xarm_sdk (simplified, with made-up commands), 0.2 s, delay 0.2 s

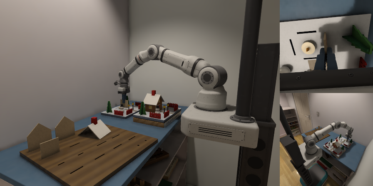R 736 -233 68, 1 0 -100, -4 -100 0, 3. Base. Camera -17 958 387, 45 -88 -17, -89 -45 0
arm.set_servo_cartesian([736.2, -233.5, 68.4, -179.9, -0.3, -2.1])
arm.set_gripper_position(25)
base.move(0.0, 0.0, 0.0)

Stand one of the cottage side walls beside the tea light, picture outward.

arm.set_servo_cartesian([736.4, -233.5, 63.9, -179.9, -0.3, -2.1])
arm.set_gripper_position(156)
